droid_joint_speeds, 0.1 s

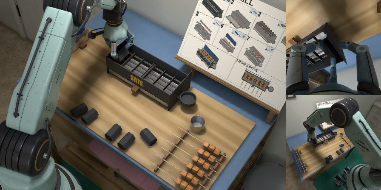R joints -16 45 81 -3 44 -9, 562 168 108, 5 1 -100, 88 46 5, 51, tips 0 -38 146, 22 12 143, -33 19 146. Torso joints 281. Base. Camera -260 -525 1242, 49 34 -80, 58 -82 0

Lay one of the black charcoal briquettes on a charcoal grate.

[0.00, 0.08, -0.01, -0.01, -0.07, 0.01, 0.75, 0.000, 0.000, 0.000, 0.000, 0.000, 0.000, 0.000, 0.000, 0.000, 0.000, 0.000, 0.000, 0.00]
